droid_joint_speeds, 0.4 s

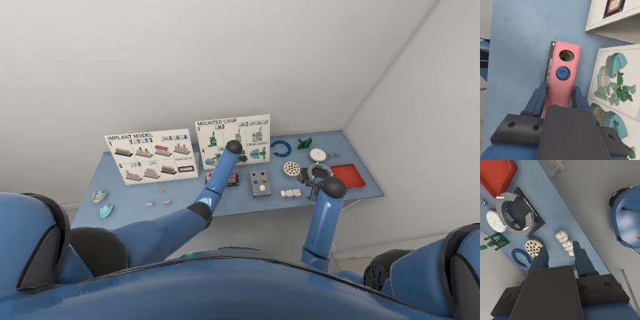R joints 16 -9 128 0 -99 90, 417 -311 1014, 33 -10 -94, -90 26 -34, 50. L joints -19 22 77 -16 -107 117, 529 127 943, -6 30 -95, 98 21 0, 51. Torso joints 803. Base. Camera 102 5 1717, 56 4 -83, 6 -100 0

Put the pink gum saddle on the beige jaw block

[0.00, 0.01, -0.01, 0.00, 0.00, 0.00, 0.47, 0.00, 0.01, -0.06, 0.00, 0.05, 0.01, 0.56, 0.000, 0.000, 0.000, 0.000]
